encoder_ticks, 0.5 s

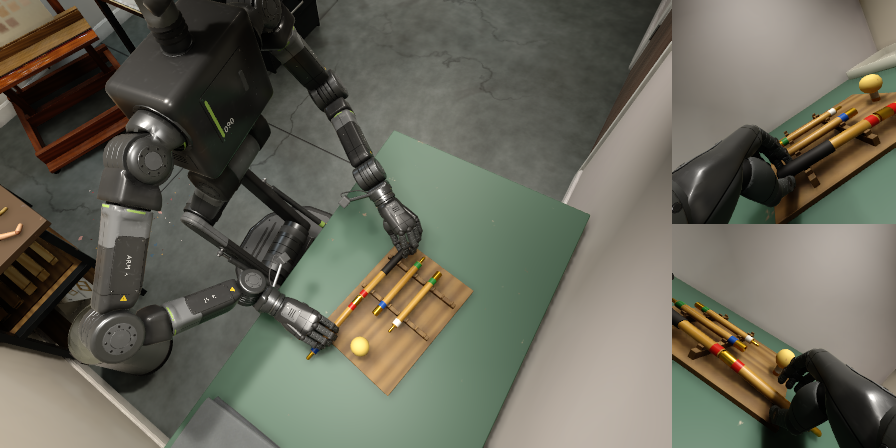R joints 24 66 -83 114 -44 -59 125, 380 -299 819, 50 5 -87, 86 -17 48, 32, tips 15 23 125, 21 71 125, 4 71 125, -13 71 122, -28 73 110. L joints 17 17 -48 89 -2 -23 38, 480 -32 821, 36 -38 -85, -78 37 -50, 14, tips 14 -32 124, 21 -62 127, 3 -60 126, -12 -48 117, -28 -55 110. Torso joints 377. Base. Camera 607 -461 1860, -28 37 -89, 90 42 -11
2317,2799,1105,3341,1547,1380,3470,32,15,23,125,21,71,125,4,71,125,-13,71,122,-28,73,110,2245,2240,1497,3061,2031,1786,2478,14,14,-32,124,21,-62,127,3,-60,126,-12,-48,117,-28,-55,110,377,0,0,2048

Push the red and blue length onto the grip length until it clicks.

2319,2860,1091,3280,1497,1490,3610,32,15,23,125,21,70,125,4,71,125,-13,71,122,-28,73,110,2246,2240,1497,3061,2032,1786,2478,0,18,-58,114,20,-46,121,4,-51,122,-12,-48,117,-28,-55,110,376,0,0,2048
